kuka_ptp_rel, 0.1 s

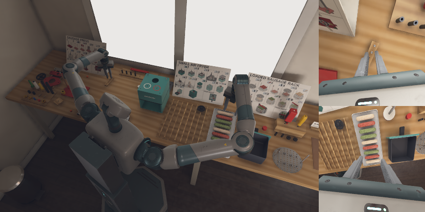R joints 111 53 -92 86 -78 105 -145, 624 -399 318, 0 0 -100, 0 -100 0, 62. L joints 99 72 -114 71 98 -76 36, 561 685 57, 0 0 -100, 63 -78 0, 21. Torso joints 665. Base. Camera -294 -598 1446, 48 40 -78, 61 -79 -4

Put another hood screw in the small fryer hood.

L: PTP_REL {A1 -0.82, A2 -0.08, A3 0.01, A4 -0.12, A5 0.08, A6 0.79, A7 -0.05}
